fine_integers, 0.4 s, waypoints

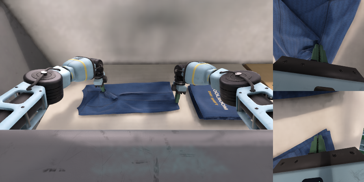R 480 -273 827, -47 0 -89, -89 0 47, 3. L 575 243 829, -11 -1 -99, 99 1 -11, 3. Base. Head 0 52. Camera 90 0 1433, 62 0 -79, 0 -100 0
47988,-27333,82736,19464,-19562,-4829,257,57498,24329,82929,-21527,-21864,1294,252,0,0,0,-4,9077

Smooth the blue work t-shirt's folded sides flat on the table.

48073,-27276,82667,19459,-19561,-4834,1657,58893,24534,82830,-22046,-22367,221,1754,12,2,0,-12,9078
